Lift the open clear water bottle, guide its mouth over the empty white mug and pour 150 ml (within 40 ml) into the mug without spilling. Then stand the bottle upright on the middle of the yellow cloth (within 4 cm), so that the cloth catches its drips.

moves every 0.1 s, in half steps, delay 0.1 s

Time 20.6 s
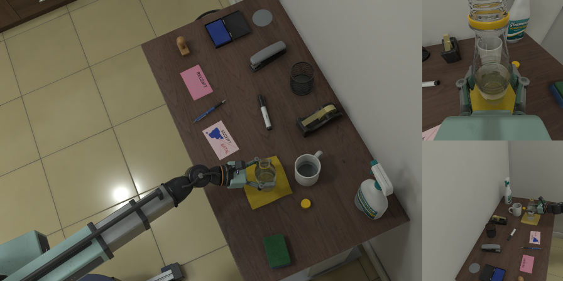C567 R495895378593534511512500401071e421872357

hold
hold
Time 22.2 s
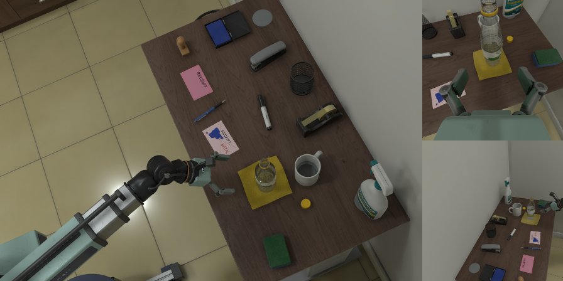C567 R465882374579560509512500401096e401850352

R480460499
R489474499499500508500
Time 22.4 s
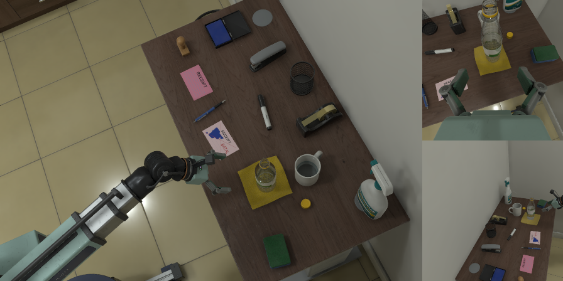C567 R463878374575565509512500401096e401844353

hold
hold
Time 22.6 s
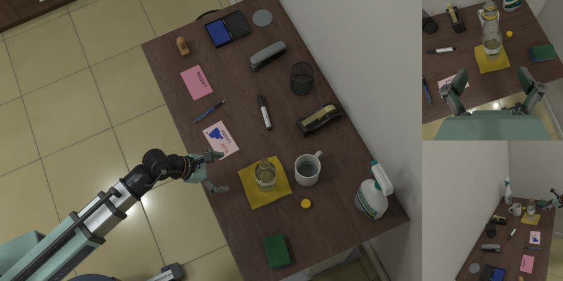C567 R462876374574567509512500401096e401841353

R500500500
hold
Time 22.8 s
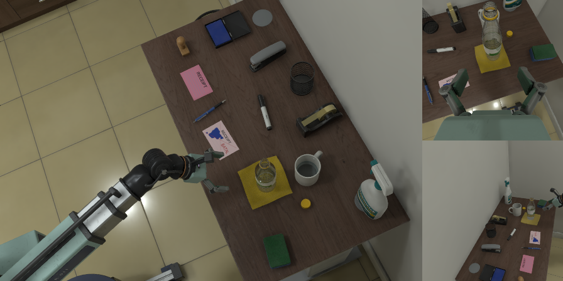C567 R462876374573567509512500401096e401840353

hold
hold
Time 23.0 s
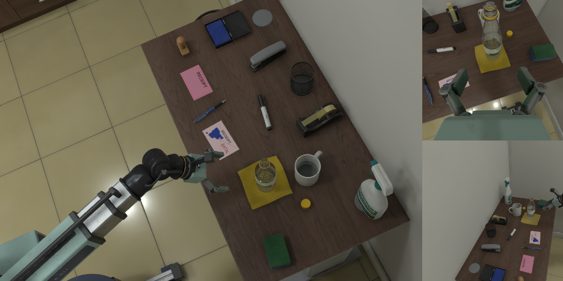C567 R462876374573567509512500401096e401840353

hold
hold
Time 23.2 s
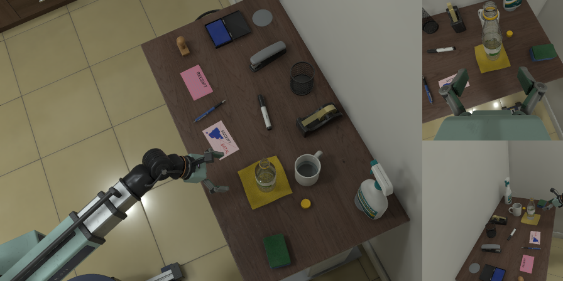C567 R462876374573567509512500401096e401840353

hold
hold
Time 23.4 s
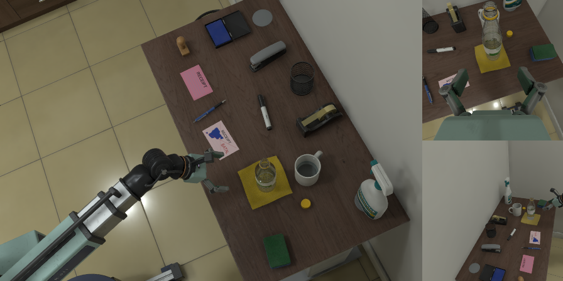C567 R462876374573567509512500401096e401840353

hold
hold
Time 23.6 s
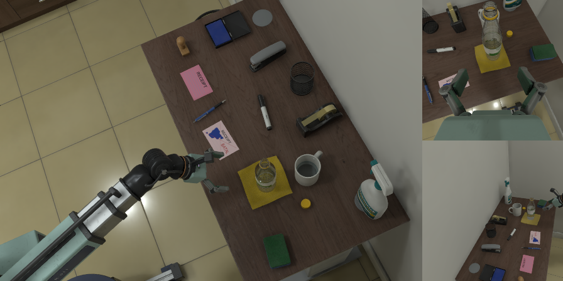C567 R462876374574567509512500401096e401840353

hold
hold
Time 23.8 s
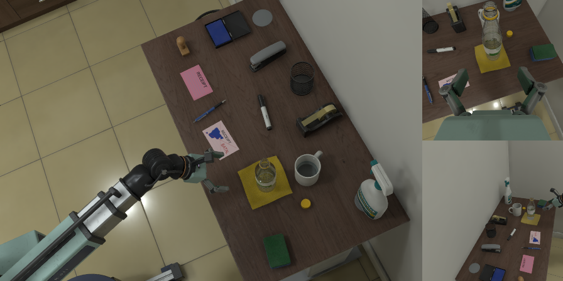C567 R462876374574567509512500401096e401840353

hold
hold
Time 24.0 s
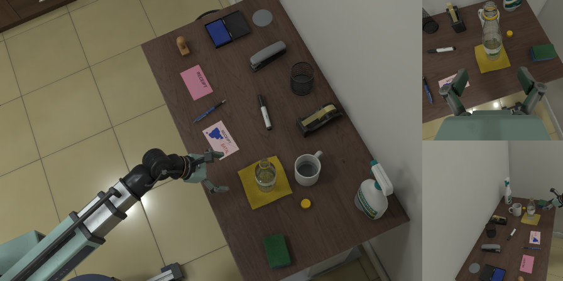C567 R462876374574567509512500401096e401840353

hold
hold
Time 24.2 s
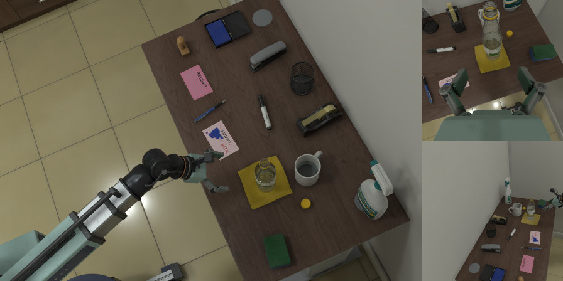C567 R462876374574567509512500401096e401840353

done
